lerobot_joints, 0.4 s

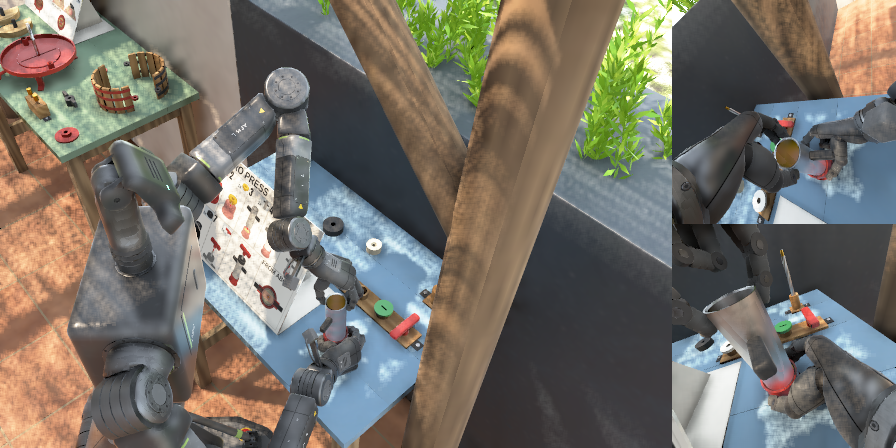R joints 30 23 -71 103 23 -31 81, 348 137 29, -21 79 -58, 97 26 -1, 52, tips 15 14 124, 24 81 125, 7 81 125, -10 43 56, -22 41 51. L joints 119 42 -133 142 44 -63 105, 348 143 161, 0 1 -100, -99 15 0, 41, tips 15 -17 124, 24 -74 126, 6 -71 125, -10 -42 57, -22 -41 51. Torso joints 380. Base. Camera 298 -715 1352, 3 68 -74, 100 -3 2
{"right_j1.pos": 30.2, "right_j2.pos": 22.6, "right_j3.pos": -70.6, "right_j4.pos": 102.9, "right_j5.pos": 23.4, "right_j6.pos": -30.6, "right_j7.pos": 81.1, "right_grip.pos": 54, "right_thumb_x.pos": 15.1, "right_thumb_y.pos": 14.3, "right_thumb_z.pos": 124.2, "right_index_x.pos": 23.8, "right_index_y.pos": 81.0, "right_index_z.pos": 125.3, "right_middle_x.pos": 6.8, "right_middle_y.pos": 81.3, "right_middle_z.pos": 124.8, "right_ring_x.pos": -9.9, "right_ring_y.pos": 42.9, "right_ring_z.pos": 55.6, "right_little_x.pos": -21.8, "right_little_y.pos": 41.5, "right_little_z.pos": 50.9, "left_j1.pos": 118.9, "left_j2.pos": 41.5, "left_j3.pos": -133.1, "left_j4.pos": 141.6, "left_j5.pos": 43.9, "left_j6.pos": -63.4, "left_j7.pos": 105.2, "left_grip.pos": 42, "left_thumb_x.pos": 15.3, "left_thumb_y.pos": -17.2, "left_thumb_z.pos": 124.4, "left_index_x.pos": 24.2, "left_index_y.pos": -74.3, "left_index_z.pos": 125.6, "left_middle_x.pos": 5.9, "left_middle_y.pos": -71.4, "left_middle_z.pos": 125.2, "left_ring_x.pos": -10.2, "left_ring_y.pos": -41.7, "left_ring_z.pos": 56.6, "left_little_x.pos": -21.8, "left_little_y.pos": -41.2, "left_little_z.pos": 51.1, "t1.pos": 380.0, "forward.pos": 0.0, "left.pos": 0.0, "turn_left.pos": 0.0}

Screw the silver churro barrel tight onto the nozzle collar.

{"right_j1.pos": 30.4, "right_j2.pos": 22.7, "right_j3.pos": -70.7, "right_j4.pos": 102.8, "right_j5.pos": 23.7, "right_j6.pos": -30.4, "right_j7.pos": 81.0, "right_grip.pos": 38, "right_thumb_x.pos": 16.9, "right_thumb_y.pos": 50.3, "right_thumb_z.pos": 114.2, "right_index_x.pos": 22.2, "right_index_y.pos": 64.1, "right_index_z.pos": 122.5, "right_middle_x.pos": 6.0, "right_middle_y.pos": 62.8, "right_middle_z.pos": 120.7, "right_ring_x.pos": -10.0, "right_ring_y.pos": 43.1, "right_ring_z.pos": 55.2, "right_little_x.pos": -21.4, "right_little_y.pos": 41.5, "right_little_z.pos": 51.0, "left_j1.pos": 128.9, "left_j2.pos": 47.6, "left_j3.pos": -146.7, "left_j4.pos": 135.7, "left_j5.pos": 50.1, "left_j6.pos": -27.6, "left_j7.pos": 61.6, "left_grip.pos": 27, "left_thumb_x.pos": 16.8, "left_thumb_y.pos": -39.1, "left_thumb_z.pos": 120.2, "left_index_x.pos": 23.0, "left_index_y.pos": -61.4, "left_index_z.pos": 123.4, "left_middle_x.pos": 5.9, "left_middle_y.pos": -63.3, "left_middle_z.pos": 122.9, "left_ring_x.pos": -10.5, "left_ring_y.pos": -41.7, "left_ring_z.pos": 56.7, "left_little_x.pos": -21.6, "left_little_y.pos": -41.8, "left_little_z.pos": 50.4, "t1.pos": 380.3, "forward.pos": -0.1, "left.pos": 0.0, "turn_left.pos": 0.0}
